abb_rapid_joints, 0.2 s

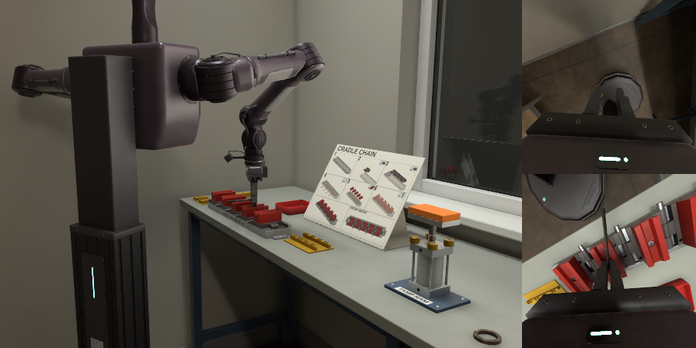R joints 104 26 -130 107 -54 2 -139, 423 -120 96, 0 0 -100, 80 60 0, 4. L joints 79 97 -96 132 -77 -10 -22, 284 370 141, 0 0 -100, 57 -82 0, 26. Torso joints 791. Base. Camera -977 -970 471, 85 50 -17, 51 -86 0
T_ROB_R: MoveAbsJ [103.6,26.1,-129.6,107.4,-54.3,2.3,-138.9], vmax, fine, tool0;
T_ROB_R: g_MoveTo 4.3;
T_ROB_L: MoveAbsJ [79.5,96.8,-96.1,131.8,-76.9,-10.1,-21.5], vmax, fine, tool0;
T_ROB_L: g_MoveTo 25.6;
Set_torso [791.3];
Set_base [0.0,0.0,0.0];

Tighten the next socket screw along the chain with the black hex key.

T_ROB_R: MoveAbsJ [103.4,26.1,-129.8,107.2,-54.2,2.2,-139.0], vmax, fine, tool0;
T_ROB_R: g_MoveTo 0.4;
T_ROB_L: MoveAbsJ [79.5,96.7,-96.0,131.7,-77.0,-10.1,-21.4], vmax, fine, tool0;
Set_base [-0.1,-0.2,0.0];
